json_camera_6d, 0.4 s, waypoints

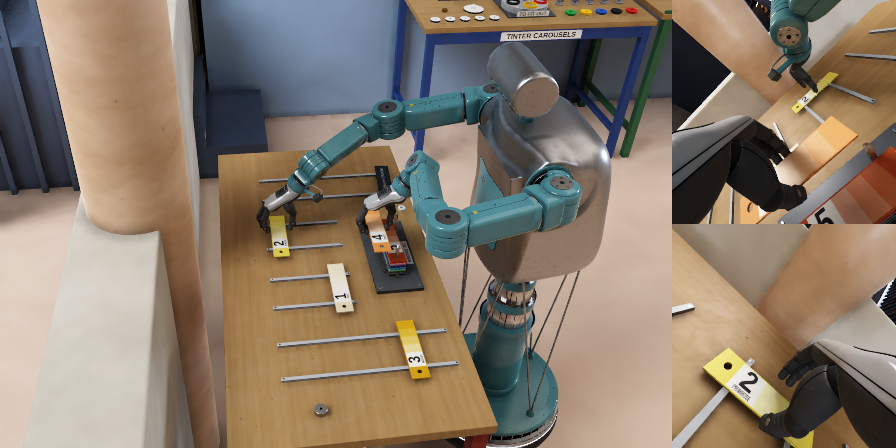R -166 9 2098, -2 79 61, -99 7 -13, 51, tips 15 14 124, 21 80 125, 4 80 126. L 109 8 1961, -3 79 61, 99 -7 14, 40, tips 15 -19 124, 21 -73 126, 4 -74 125. Base. Camera 1333, 2 -79 -61
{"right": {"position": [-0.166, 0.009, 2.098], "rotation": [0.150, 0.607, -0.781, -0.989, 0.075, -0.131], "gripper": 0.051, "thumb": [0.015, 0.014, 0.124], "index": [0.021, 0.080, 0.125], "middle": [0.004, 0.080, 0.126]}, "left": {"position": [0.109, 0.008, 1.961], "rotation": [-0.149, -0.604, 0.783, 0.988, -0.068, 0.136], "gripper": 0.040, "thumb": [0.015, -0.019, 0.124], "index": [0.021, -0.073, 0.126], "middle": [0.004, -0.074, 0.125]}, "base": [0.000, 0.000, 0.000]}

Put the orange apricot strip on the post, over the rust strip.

{"right": {"position": [-0.166, 0.009, 2.098], "rotation": [0.150, 0.607, -0.781, -0.988, 0.075, -0.132], "gripper": 0.051, "thumb": [0.015, 0.014, 0.124], "index": [0.021, 0.079, 0.125], "middle": [0.004, 0.080, 0.126]}, "left": {"position": [0.157, -0.003, 1.996], "rotation": [-0.149, -0.603, 0.784, 0.989, -0.073, 0.131], "gripper": 0.025, "thumb": [0.016, -0.034, 0.122], "index": [0.021, -0.062, 0.123], "middle": [0.004, -0.069, 0.124]}, "base": [0.000, 0.000, 0.000]}
